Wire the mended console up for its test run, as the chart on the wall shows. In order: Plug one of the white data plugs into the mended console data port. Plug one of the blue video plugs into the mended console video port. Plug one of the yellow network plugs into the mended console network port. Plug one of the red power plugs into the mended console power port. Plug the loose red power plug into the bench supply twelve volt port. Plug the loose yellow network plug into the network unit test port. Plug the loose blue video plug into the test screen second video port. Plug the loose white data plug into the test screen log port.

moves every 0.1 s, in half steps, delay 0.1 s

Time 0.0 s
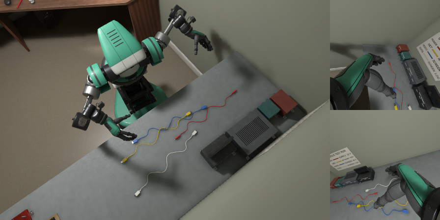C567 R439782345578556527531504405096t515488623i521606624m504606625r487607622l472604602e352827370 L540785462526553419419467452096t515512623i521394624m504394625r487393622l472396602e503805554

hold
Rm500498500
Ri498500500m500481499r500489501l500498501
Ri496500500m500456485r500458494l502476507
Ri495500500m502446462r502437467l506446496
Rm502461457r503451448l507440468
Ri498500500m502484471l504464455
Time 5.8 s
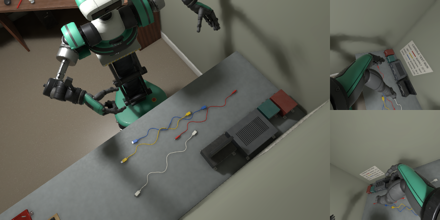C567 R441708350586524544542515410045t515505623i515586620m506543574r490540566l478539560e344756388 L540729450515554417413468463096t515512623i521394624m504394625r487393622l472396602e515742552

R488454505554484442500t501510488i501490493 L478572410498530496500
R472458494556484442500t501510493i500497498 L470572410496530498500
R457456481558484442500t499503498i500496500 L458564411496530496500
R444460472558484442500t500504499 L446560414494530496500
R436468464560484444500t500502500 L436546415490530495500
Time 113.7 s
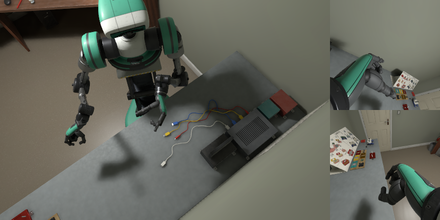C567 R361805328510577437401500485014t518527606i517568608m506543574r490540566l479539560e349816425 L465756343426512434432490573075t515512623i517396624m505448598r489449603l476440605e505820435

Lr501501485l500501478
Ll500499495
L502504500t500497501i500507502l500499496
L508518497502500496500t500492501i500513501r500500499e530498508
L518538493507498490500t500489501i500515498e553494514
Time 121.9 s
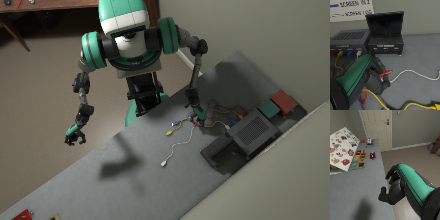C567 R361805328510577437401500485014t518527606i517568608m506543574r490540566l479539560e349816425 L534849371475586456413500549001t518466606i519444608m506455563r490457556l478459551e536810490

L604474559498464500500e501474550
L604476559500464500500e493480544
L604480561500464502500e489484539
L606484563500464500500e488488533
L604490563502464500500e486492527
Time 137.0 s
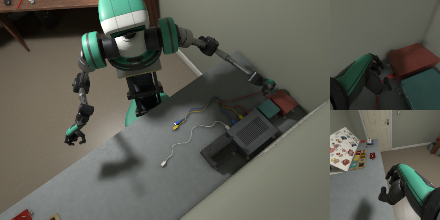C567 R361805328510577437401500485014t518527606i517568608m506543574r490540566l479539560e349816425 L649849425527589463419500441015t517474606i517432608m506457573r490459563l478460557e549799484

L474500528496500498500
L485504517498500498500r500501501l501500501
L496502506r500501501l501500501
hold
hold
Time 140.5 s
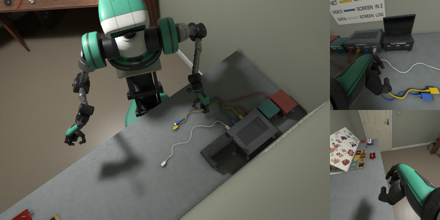C567 R361805328510577437401500485014t518527606i517568608m506543574r490540566l479539560e349816425 L528843387472587460419501559018t517476606i517429608m506457574r490460566l479461559e536800505

L399498459500534500500
L420514463500524500500
L442532468500514502500
L463540477500508502500e488526473
L479536485e489518483
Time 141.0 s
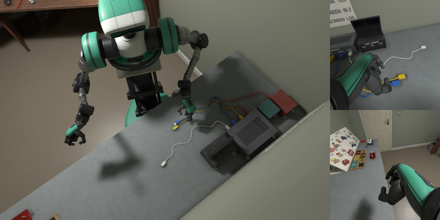C567 R361805328510577437401500485014t518527606i517568608m506543574r490540566l479539560e349816425 L506847378464587468434500575018t517476606i517429608m506457574r490460566l479461559e536808493

L491522491e491510491
Le494504498
hold
hold
hold
L491512491500502500500
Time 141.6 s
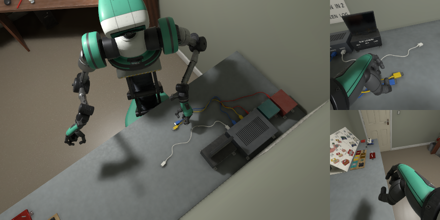C567 R361805328510577437401500485014t518527606i517568608m506543574r490540566l479539560e349816425 L504851377463587468435500576018t517476606i517429608m506457574r490460566l479461559e534810492

L481524481500504500500
L472532470500506500500
L468536468500506500500
L472536474500506500500
L479536483
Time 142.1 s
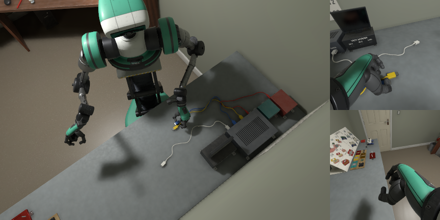C567 R361805328510577437401500485014t518527606i517568608m506543574r490540566l479539560e349816425 L498858371462587470438500578018t517476606i517429608m506457574r490460566l479461559e530815486

L489532489
L494530496
L498524500
L498518500
L500510500
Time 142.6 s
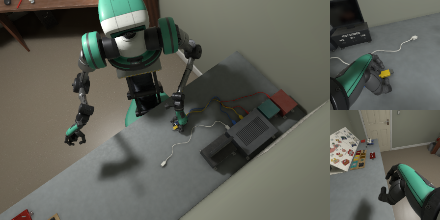C567 R361805328510577437401500485014t518527606i517568608m506543574r490540566l479539560e349816425 L496866369462587470439500579018t517476606i517429608m506457574r490460566l479461559e526818484

Lm500500501
Li499500500
hold
Lt500497500i500503500
Lt500495500i500505500
hold
Li501505500
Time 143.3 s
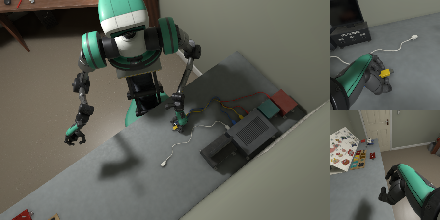C567 R361805328510577437401500485014t518527606i517568608m506543574r490540566l479539560e349816425 L496866369462587470439500579013t518474606i517433608m506457574r490460566l479461559e526818484

Li501505500
Lt500498500i501505500
Lt500497500i500505500
Lt500496500i499500500
Lt500496500i500499500
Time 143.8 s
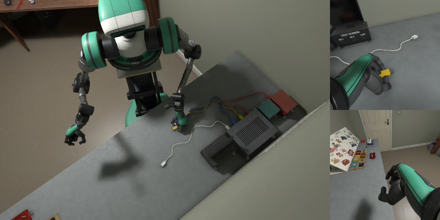C567 R361805328510577437401500485014t518527606i517568608m506543574r490540566l479539560e349816425 L496866369462587470439500579007t518470606i518439608m506457574r490460566l479461559e526818484

Lt500499499i501503499
Lt500496498i501507498m500500498r500500498l500500498
Lt500492496i501510495m500500497r500500497
Lt500491496i501510495m500500497r500500497l501500497
Lm500500497r500500497
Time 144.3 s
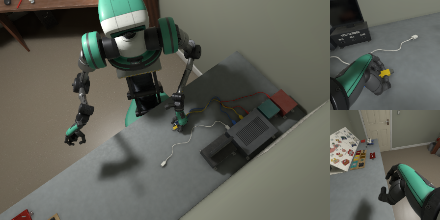C567 R361805328510577437401500485014t518527606i517568608m506543574r490540566l479539560e349816425 L496866369462587470439500579006t518469606i518440608m506457572r490460564l479461558e526818484

Lm500500497r500500497l501499498
Li502510495m500500497r500500497l500500498
Lm500500497r500500497l500500498
L500500502
L500482502m500500497r500499497l500499498e514494497
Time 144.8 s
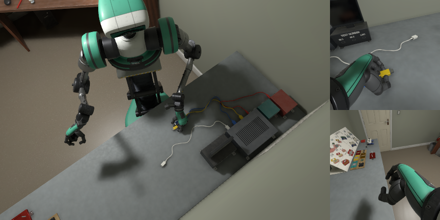C567 R361805328510577437401500485014t518527606i517568608m506543574r490540566l479539560e349816425 L496866369462587470439501579005t518468606i518440608m506457567r490460559l479460554e526818484

L504462502e520490499
L522452507500494502500t500495497i501508496m500499498l500499498
L543454519500484502500t500497498i501506497m500499498r499499499
L570460531498474502500m500499499l500499499
L593468542498464502500t499496498r499498499
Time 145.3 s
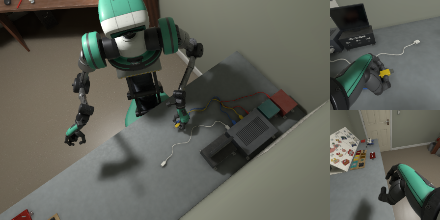C567 R361805328510577437401500485014t518527606i517568608m506543574r490540566l479539560e349816425 L500858371463587468435500576006t518468606i518439608m506456563r490459557l479459551e530815487

L607472547498460502500t499495498i501507497e502472558
L611472550498458502500t500494497i502508496e498472556
L613472548498458502500t500493496i502509495e491476551
L613472548498456502500t501492496i502510495e483482545
L611474550498456500500t500492496e481486537
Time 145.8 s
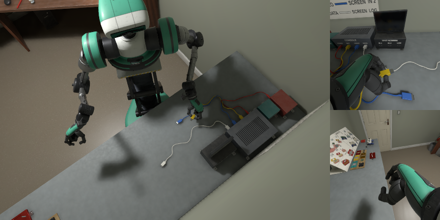C567 R361805328510577437401500485014t518527606i517568608m506543574r490540566l479539560e349816425 L530849383475585454411499546006t518468606i519440608m506455563r490457556l478458551e529807503

L611476552498458500500
L613482552500458502500
L613486552500458502500e485498515
L609494549500462500500e489498507
L605500549502464500500e494500504
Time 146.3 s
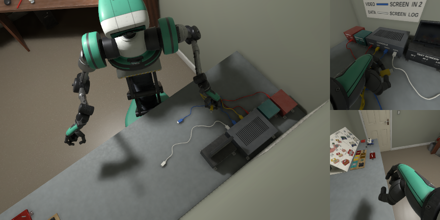C567 R361805328510577437401500485014t518527606i517568608m506543574r490540566l479539560e349816425 L560843395493584447401498511006t518468606i519440608m506455563r490457556l478458551e525805509

L601504549502466500500e496504498
L599508549502468500500t500493496i501509495e500506494
L599512549502470500500t500492496i501510495e505506490
L597516547504470500500e509506487
L597520547504470500500e513506483
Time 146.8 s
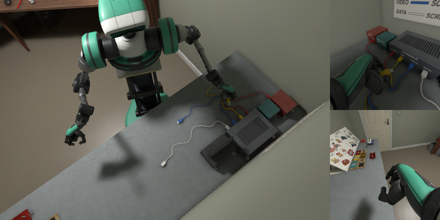C567 R361805328510577437401500485014t518527606i517568608m506543574r490540566l479539560e349816425 L584845407505585447401497485006t518468606i518440608m506455563r490457556l478458551e525806509

L595520548504470500500i502511494e515504479
L595520548504472500500e518504477
L595520548504472500500e522504473
L595522548504472500500e526504470
L591520544504472500500e530502466
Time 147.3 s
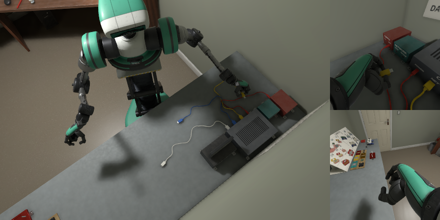C567 R361805328510577437401500485014t518527606i517568608m506543574r490540566l479539560e349816425 L612851420518587454409497458006t518468607i518440608m506455563r490457556l478458551e531807501

L578522529502474500500e531502460
L561526512502476500500
L543528493502482500500
L525526480502486498500
L511516483
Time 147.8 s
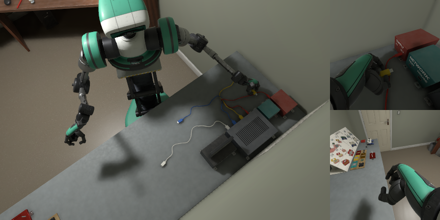C567 R361805328510577437401500485014t518527606i517568608m506543574r490540566l479539560e349816425 L629858425526588459420497441006t518468607i518440608m506455563r490457556l478458551e537809490

hold
Lt500495497i502508496
Lt499497498i501506497
hold
hold
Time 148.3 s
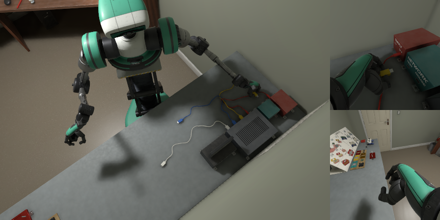C567 R361805328510577437401500485014t518527606i517568608m506543574r490540566l479539560e349816425 L630859423528587460421498439006t518468607i518440608m506455563r490457556l478458551e537809489

hold
L509502487502500498500
L520506473
L526506466504500496500
L524506466504502496500
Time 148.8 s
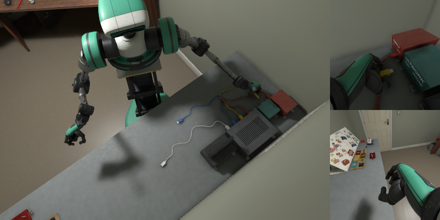C567 R361805328510577437401500485014t518527606i517568608m506543574r490540566l479539560e349816425 L633860420529588461421499439006t518468607i518439608m506455563r490457556l478458551e540809483

L520502469t500496498i501508496
L516500475t500497498i501507496
L511498487i501506497
hold
hold
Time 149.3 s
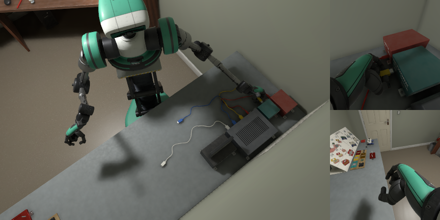C567 R361805328510577437401500485014t518527606i517568608m506543574r490540566l479539560e349816425 L637861414530588463420501440006t518468607i518439608m506455563r490457556l478458551e542808477

hold
L502498498
L504498496
L506498494
L505500492
L505500492
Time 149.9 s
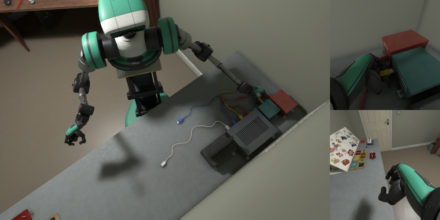C567 R361805328510577437401500485014t518527606i517568608m506543574r490540566l479539560e349816425 L638860413530588462420501440006t518468607i518439608m506455563r490457556l478458551e543808476

L505498492
hold
hold
L500500498t500496498i501508496
Lt500498499i501506497
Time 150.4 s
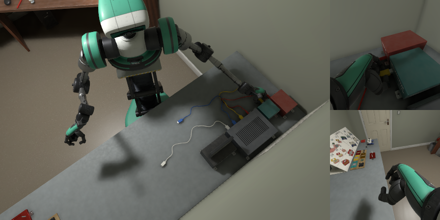C567 R361805328510577437401500485014t518527606i517568608m506543574r490540566l479539560e349816425 L639860412530588462420501439006t518468606i518439608m506455563r490457556l478458551e543808474

Lt500497498i501507496
Lt500496498i501508496
Lt500493497i502511494
L500500496t501486493i503517490m500500501r500500501l500500501
L502500494t502478487i505523483
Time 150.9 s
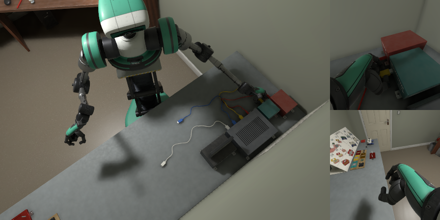C567 R361805328510577437401500485014t518527606i517568608m506543574r490540566l479539560e349816425 L639860412530588463420501439006t518468606i519440608m506455563r490457556l478458551e543808474

L503498490t503477486i505524482
L503498486t503476485i504524482m500500499r500499499l501500499
L503498488
L503498492l500500499
hold
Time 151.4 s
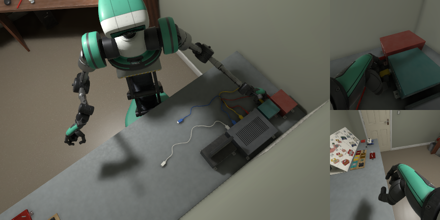C567 R361805328510577437401500485014t518527606i517568608m506543574r490540566l479539560e349816425 L639860411530588463421501439005t518468607i518440608m506455563r490457556l478458551e544808473

hold
hold
hold
hold
hold
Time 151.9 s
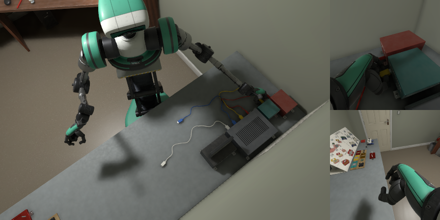C567 R361805328510577437401500485014t518527606i517568608m506543574r490540566l479539560e349816425 L639860411530588463421501439005t518468607i518440608m506455563r490457556l478458551e544808473

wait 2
L505498490
L507496486e509492491
L509496481
L514494477
L511494479
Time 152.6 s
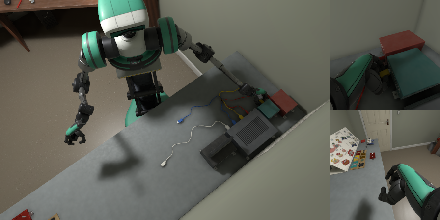C567 R361805328510577437401500485014t518527606i517568608m506543574r490540566l479539560e349816425 L640860410530588463421501439005t517468607i518439608m506455563r490457556l478458551e545807471

hold
L505496486
hold
hold
hold
hold
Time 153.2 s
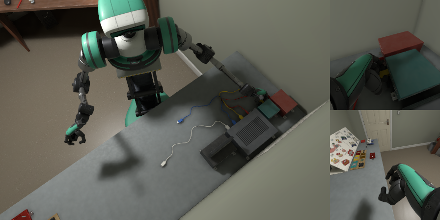C567 R361805328510577437401500485014t518527606i517568608m506543574r490540566l479539560e349816425 L641860409530588463421501439005t516468607i518439609m506455563r490457556l478458551e545806470

L503498490
L500498496
L498500500
L498500502
hold
hold
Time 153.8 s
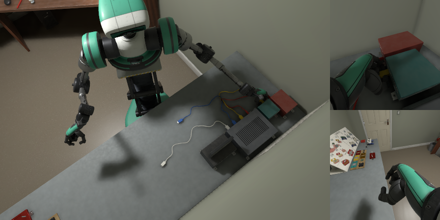C567 R361805328510577437401500485014t518527606i517568608m506543574r490540566l479539560e349816425 L641860409530588462420501440005t517468607i518439609m506455563r490457556l478458551e545807472

L500500498t504481490i504520487
L502500496t501493497i501508496
Lt500501500i500499500
Lt500502500
Lt500502500i500498500
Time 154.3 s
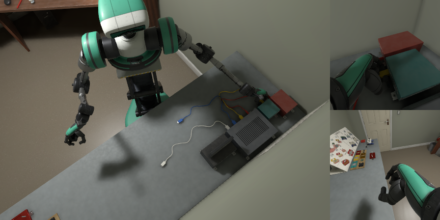C567 R361805328510577437401500485014t518527606i517568608m506543574r490540566l479539560e349816425 L641860409530588462420501440006t516469607i518439609m506455563r490457556l478458551e545807471

L500498500t500503500i500498500
L493482508t500506500i499493499m500500502r500501501l500501501
L485462517t500507500i499491499m500501506r500500503
L477448520500502500500i499494499m500500506r500501504l501502505
L465446520500508500500t500502500m500500506r500501503l501501504
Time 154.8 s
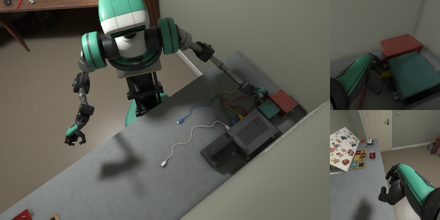C567 R361805328510577437401500485014t518527606i517568608m506543574r490540566l479539560e349816425 L638853412530588462420501440019t516477607i517429608m506456568r490457559l478460553e544807477

L441456506500518500500m500500505r500502506l501502504e484498565
L418468490500528500500m500501504l501501503
L403480477500538502500r500502503
L396484473500542502500m500500501r500500502l501500502e468498562
L392486471500544502500m500500501e472494558
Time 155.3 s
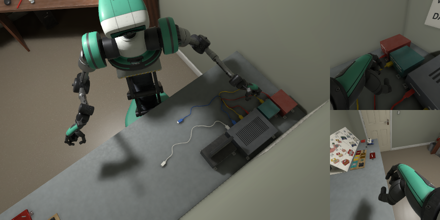C567 R361805328510577437401500485014t518527606i517568608m506543574r490540566l479539560e349816425 L620846410521588457409501459019t516477607i517429608m506457573r490460565l479462558e539807490

L392488471500544502500r500500501e474490554
L392488471498544502500l500499501e477488549
L392488469498544502500e481484543
L390492469500544502500e483484537
L390494471500544502500e488482533
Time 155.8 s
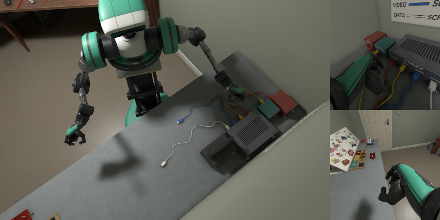C567 R361805328510577437401500485014t518527606i517568608m506543574r490540566l479539560e349816425 L588842401501588452400501499019t516477607i517429608m506457574r490460566l479461559e532804505

L394500473500542502500e492482530
L399504475498540502500e496482524
L403508477498538502500e499484520
L403510479500536502500e501484514
L403512479500536502500e503486510
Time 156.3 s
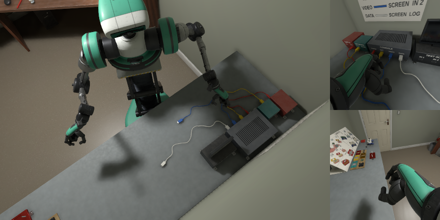C567 R361805328510577437401500485014t518527606i517568608m506543574r490540566l479539560e349816425 L564843396486588454405500531019t516477607i517429608m506457574r490460566l479461560e531800510

L403514479500536502500e508488505
L403516481500536502500e512490501
L405514480498536502500e516492495
L405514480498536500500e519494489
L405516480500536500500
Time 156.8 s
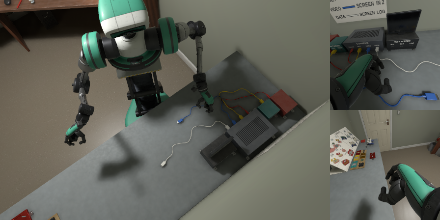C567 R361805328510577437401500485014t518527606i517568608m506543574r490540566l479539560e349816425 L535848391470588462421500562019t516477607i517429608m506457574r490460566l479461560e534798510

L407514480500536502500
L413512482500532502500
L431510485500526502500
L451506489500518502500
L474504494500510502500
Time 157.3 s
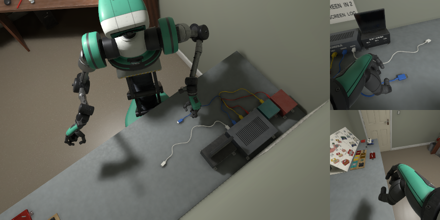C567 R361805328510577437401500485014t518527606i517568608m506543574r490540566l479539560e349816425 L516851388462588471438500579019t516477607i517429608m506457574r490460566l479461560e537799505

hold
hold
hold
hold
L489510491
L475522484500502498500
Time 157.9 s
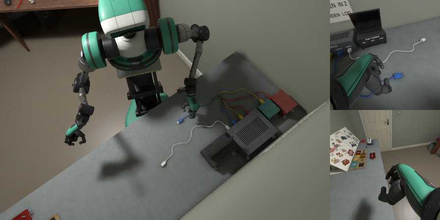C567 R361805328510577437401500485014t518527606i517568608m506543574r490540566l479539560e349816425 L513852387460587472441499580019t516477607i517429608m506457574r490460566l479461560e538800503

L465532478498504498500
L464536475
L467536480500502500500e482530477
L477534486500502500500e487522481
L486532493e487514489
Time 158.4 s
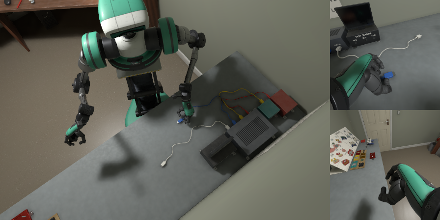C567 R361805328510577437401500485014t518527606i517568608m506543574r490540566l479539560e349816425 L505860382461588472443500582019t516477607i517429608m506457574r490460566l479461560e533808498

L494530498e486512495
L498522498
L500518500
hold
L500504500
